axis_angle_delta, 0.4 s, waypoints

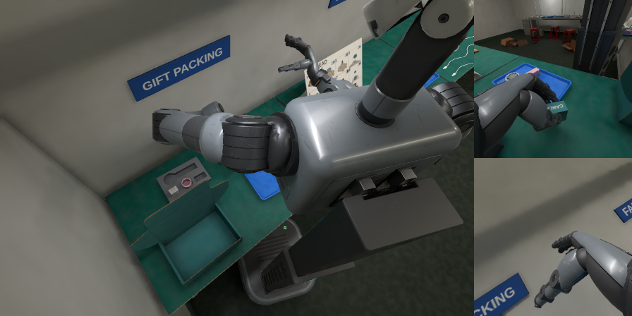R 542 -62 1242, 50 86 -7, 80 -43 42, 96, tips 17 -13 122, 29 106 123, 6 107 125, -18 107 121. L 349 174 896, -48 23 -85, 35 93 6, 21, tips 17 -28 123, 25 -65 125, 6 -66 124, -13 -42 56. Base. Camera -169 314 1838, 48 -14 -87, -25 -97 2

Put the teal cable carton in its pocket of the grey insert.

right position: 0.0 0.0 0.0
left position: -0.4 7.5 0.7; rotation: 0.12 -0.14 -0.98 25.6; gripper: 0.6; thumb: 0.2 -1.3 -0.4; index: -0.1 0.8 -0.2; middle: 0.0 0.6 -0.2; ring: 0.0 0.0 0.0
